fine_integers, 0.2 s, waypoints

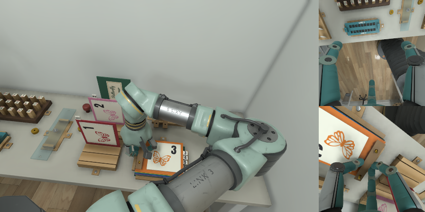R 330 -376 50, 0 0 -100, 40 92 0, 12, tips 0 -30 146, 6 3 147, -6 2 147. L 484 165 328, 0 0 -100, 0 -100 0, 142, tips 0 82 147, 71 -41 147, -71 -41 147. Base. Camera 13 -316 595, 65 -26 -71, -32 -94 5
32993,-37627,4965,6441,30742,63,1213,0,-2954,14647,593,261,14691,-566,246,14689,48352,16489,32786,-31403,-13,25,14210,0,8201,14657,7109,-4105,14653,-7109,-4104,14653,0,0,0

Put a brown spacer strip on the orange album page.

32928,-37612,4713,6422,30693,-9,59,0,-2398,14404,-357,-191,14185,458,-259,14086,48301,16420,32817,-31413,-22,16,14210,0,8202,14656,7109,-4105,14653,-7109,-4104,14653,21,5,3
